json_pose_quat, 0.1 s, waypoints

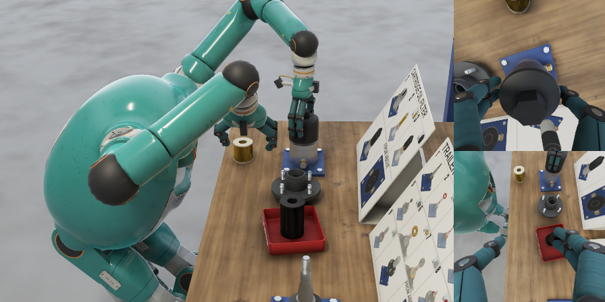R 374 -196 258, -10 54 -83, 98 18 0, 79, tips 0 -49 146, 12 47 147, -12 47 147. L 436 189 128, 0 0 -100, 19 98 0, 90, tips 0 54 145, 12 -53 147, -12 -53 146. Base. Camera 684 -1380 870, -26 85 -46, 96 27 -5
{"right": {"position": [0.374, -0.196, 0.258], "rotation": [0.221, -0.615, -0.734, -0.184], "gripper": 0.079, "thumb": [0.000, -0.049, 0.146], "index": [0.012, 0.047, 0.147], "middle": [-0.012, 0.047, 0.147]}, "left": {"position": [0.436, 0.189, 0.128], "rotation": [0.001, -0.094, -0.996, -0.001], "gripper": 0.090, "thumb": [0.000, 0.054, 0.145], "index": [0.012, -0.053, 0.147], "middle": [-0.012, -0.053, 0.146]}, "base": [0.000, 0.000, 0.000]}

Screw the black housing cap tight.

{"right": {"rotation": [0.219, -0.616, -0.734, -0.184], "thumb": [0.000, -0.049, 0.145]}, "left": {"position": [0.436, 0.188, 0.128], "rotation": [0.001, 0.076, -0.997, -0.001], "gripper": 0.084, "thumb": [0.000, 0.048, 0.145], "index": [0.012, -0.049, 0.147], "middle": [-0.012, -0.048, 0.146]}, "base": [-0.001, 0.000, 0.000]}
